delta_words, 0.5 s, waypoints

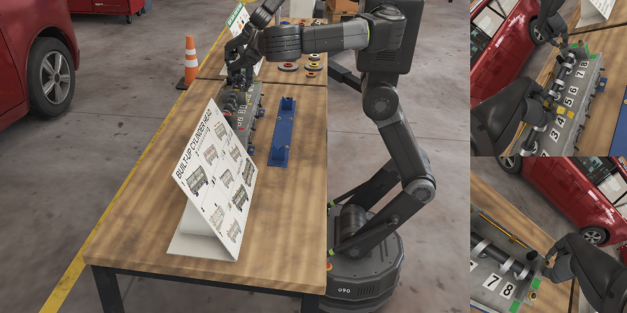R -12 673 1704, 0 100 1, -99 0 12, 8, tips 16 31 124, 15 63 125, 7 43 71, -10 40 64, -22 40 57. L 19 673 1501, 1 100 0, 68 -1 -73, 8, tips 15 -30 124, 15 -63 126, 6 -43 73, -10 -40 63, -22 -39 58. Base. Camera 860, -1 55 84, 100 1 0

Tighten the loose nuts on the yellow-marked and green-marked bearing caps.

R left 1 away 1 tipnear 1 ccw 35t500499500i500500500m500500502r500500502l501499503 L left 2 up 1 away 1 ccw 36 tipleft 1 open 1t500500500i500500500m500499501r500500503l500500501 B500500500
